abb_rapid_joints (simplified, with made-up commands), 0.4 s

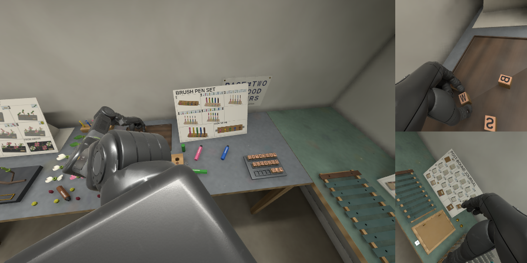R joints -7 119 22 99 109 -62 21, 442 -410 481, 0 0 -100, 100 0 0, 96, tips 15 -12 123, 21 106 124, 4 106 125, -13 107 122, -28 104 102. L joints -39 40 67 57 89 -67 -56, 52 729 26, 7 -18 -98, -92 -39 0, 15, tips 16 -26 124, 15 -69 126, 7 -43 74, -10 -41 66, -21 -39 59. Torso joints 381. Base. Head 57 48. Camera 32 66 671, 37 55 -75, 83 -55 0
T_ROB_R: MoveAbsJ [-7.3,119.4,22.1,98.7,108.6,-62.4,20.9], v10, fine, tool0;
T_ROB_R: g_MoveTo 96.0;
T_ROB_R: Set_thumb [14.9,-12.0,123.1];
T_ROB_R: Set_index [21.1,105.6,124.2];
T_ROB_R: Set_middle [4.0,106.3,125.3];
T_ROB_R: Set_ring [-12.5,106.7,121.6];
T_ROB_R: Set_little [-28.2,104.4,102.2];
T_ROB_L: MoveAbsJ [-39.4,39.7,67.4,57.1,88.5,-67.2,-55.9], v10, fine, tool0;
T_ROB_L: g_MoveTo 14.8;
T_ROB_L: Set_thumb [15.6,-26.0,124.2];
T_ROB_L: Set_index [15.4,-68.6,125.8];
T_ROB_L: Set_middle [6.6,-43.2,73.8];
T_ROB_L: Set_ring [-9.7,-40.6,66.1];
T_ROB_L: Set_little [-21.3,-38.7,59.2];
Set_torso [381.1];
Set_base [0.0,0.0,0.0];
Set_head [56.6,48.4];

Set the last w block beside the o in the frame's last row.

T_ROB_L: MoveAbsJ [-39.5,39.5,67.5,57.4,88.4,-66.9,-55.3], v10, fine, tool0;
T_ROB_L: g_MoveTo 8.0;
T_ROB_L: Set_thumb [15.6,-30.0,124.2];
T_ROB_L: Set_index [15.4,-62.6,124.8];
T_ROB_L: Set_middle [6.3,-43.2,73.2];
T_ROB_L: Set_ring [-9.8,-40.9,65.6];
T_ROB_L: Set_little [-21.1,-38.6,59.2];
Set_base [0.0,-0.1,0.0];
